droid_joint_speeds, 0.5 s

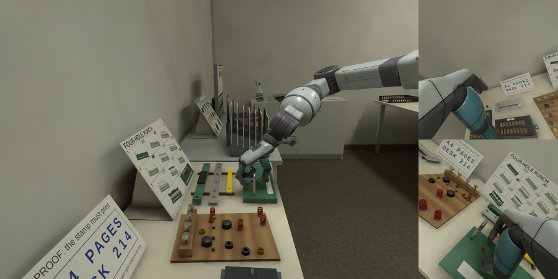R joints 94 76 -91 120 39 -52 64, 646 -366 44, 1 0 -100, 100 -2 1, 10, tips 24 37 133, 26 80 135, 9 54 93. L joints 136 41 -72 100 76 -103 61, 725 148 589, 0 0 -100, -99 -12 0, 119, tips 22 14 152, 30 -130 154, 6 -130 154. Torso joints 451. Camera 868 541 479, -7 -96 -26, -100 8 -4

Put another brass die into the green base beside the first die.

[0.27, -0.13, 0.10, 0.11, 0.38, -0.19, -0.35, 0.89, 0.000, 0.000, 0.000, 0.000, 0.000, 0.000, 0.000, 0.000, 0.000, 0.01, -0.01, 0.00, -0.01, 0.00, 0.00, 0.00, 0.00, 0.000, 0.000, 0.000, 0.000, 0.000, 0.000, 0.000, 0.000, 0.000, -0.003]
